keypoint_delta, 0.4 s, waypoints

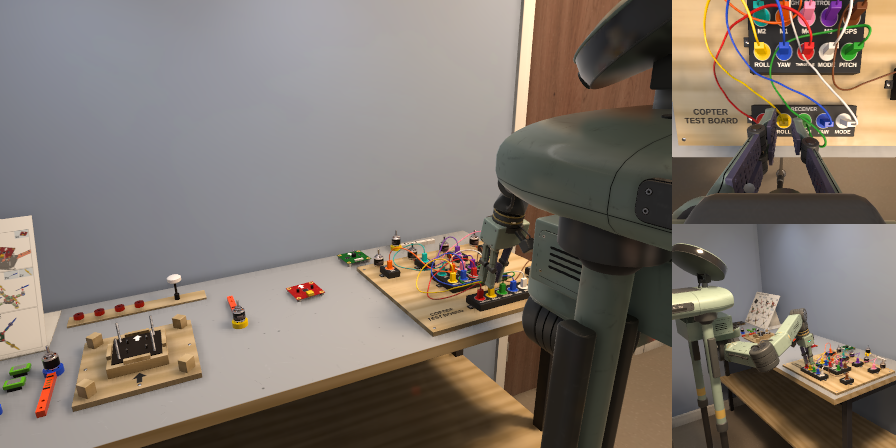R 340 459 964, -8 98 21, 93 0 38, 19. Base. Camera 539, -1 31 95, 100 5 0

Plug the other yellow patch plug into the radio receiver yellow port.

R488412533469503466544504496 B500500500
